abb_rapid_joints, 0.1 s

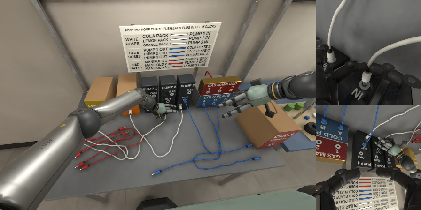R joints 117 100 -106 124 -60 8 -6, 489 -390 331, 55 37 -75, -57 82 -1, 25, tips 0 -22 129, 23 103 129, 0 21 130, -23 103 129. L joints 67 -1 -91 42 -43 2 45, 658 -137 41, 19 -52 -83, -7 84 -54, 1, tips 0 11 129, 23 -77 145, 0 -8 131, -23 -78 146. Torso joints 816. Base. Camera 133 -14 741, 66 -8 -75, -13 -99 0
T_ROB_R: MoveAbsJ [116.7,99.8,-105.8,124.4,-59.9,7.8,-6.3], vmax, fine, tool0;
T_ROB_R: g_MoveTo 24.9;
T_ROB_R: Set_thumb [0.0,-22.0,128.7];
T_ROB_R: Set_index [23.0,102.9,128.8];
T_ROB_R: Set_middle [0.0,20.5,130.4];
T_ROB_R: Set_ring [-23.0,103.1,128.7];
T_ROB_L: MoveAbsJ [66.8,-1.5,-90.9,42.0,-43.1,2.4,45.3], vmax, fine, tool0;
T_ROB_L: g_MoveTo 1.2;
T_ROB_L: Set_thumb [0.0,10.6,128.8];
T_ROB_L: Set_index [23.0,-77.2,145.3];
T_ROB_L: Set_middle [0.0,-8.3,131.2];
T_ROB_L: Set_ring [-23.0,-77.7,145.5];
Set_torso [816.3];
Set_base [0.0,0.0,0.0];

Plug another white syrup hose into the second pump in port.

T_ROB_R: g_MoveTo 25.4;
T_ROB_R: Set_thumb [0.0,-22.3,128.3];
T_ROB_R: Set_index [23.0,103.7,128.8];
T_ROB_R: Set_middle [0.0,19.9,130.7];
T_ROB_R: Set_ring [-23.0,103.3,129.0];
T_ROB_L: MoveAbsJ [67.2,-2.8,-91.3,38.9,-42.9,3.8,44.3], vmax, fine, tool0;
T_ROB_L: g_MoveTo 0.0;
T_ROB_L: Set_thumb [0.0,-2.9,120.3];
T_ROB_L: Set_index [23.0,-76.4,145.7];
T_ROB_L: Set_middle [0.0,13.2,115.7];
T_ROB_L: Set_ring [-23.0,-76.8,145.9];
